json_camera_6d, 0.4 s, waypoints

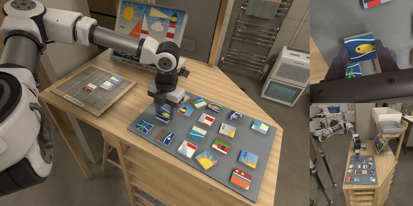R 36 36 668, 1 72 69, 82 39 -42, 47. Base. Camera 539, -1 -72 -69
{"arm": {"position": [0.036, 0.036, 0.668], "rotation": [0.569, -0.576, 0.587, 0.822, 0.388, -0.416], "gripper": 0.047}, "base": [0.000, 0.000, 0.000]}

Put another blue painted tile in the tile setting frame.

{"arm": {"position": [-0.113, -0.010, 0.707], "rotation": [0.553, -0.581, 0.597, 0.833, 0.377, -0.404], "gripper": 0.043}, "base": [0.000, 0.000, 0.000]}
